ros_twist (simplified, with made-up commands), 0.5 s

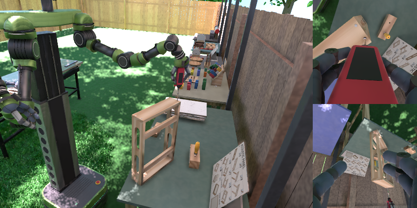R 449 -476 1371, 39 42 -82, -77 63 -5, 55, tips 0 -37 145, 12 35 146, -12 36 147. L 811 245 1415, 0 -1 -100, 81 59 0, 35, tips 0 25 143, 12 -27 146, -12 -26 146. Base. Camera 1229 -900 1867, -39 80 -46, 88 47 6

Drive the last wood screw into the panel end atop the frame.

right_twist: {linear: {x: 0.000, y: 0.000, z: 0.000}, angular: {x: 0.00, y: 0.00, z: 0.00}}
right_gripper: {position: 0.055}
right_thumb: {thumb_x: 0.000, thumb_y: 0.000, thumb_z: 0.000}
right_index: {index_x: 0.000, index_y: 0.000, index_z: 0.000}
right_middle: {middle_x: 0.000, middle_y: 0.000, middle_z: 0.000}
left_twist: {linear: {x: -0.001, y: 0.001, z: -0.004}, angular: {x: 0.00, y: 0.00, z: 0.00}}
left_gripper: {position: 0.020}
left_thumb: {thumb_x: 0.000, thumb_y: 0.000, thumb_z: 0.000}
left_index: {index_x: 0.000, index_y: 0.000, index_z: 0.000}
left_middle: {middle_x: 0.000, middle_y: 0.000, middle_z: 0.000}
cmd_vel: {linear: {x: 0.000, y: 0.000}, angular: {z: 0.000}}
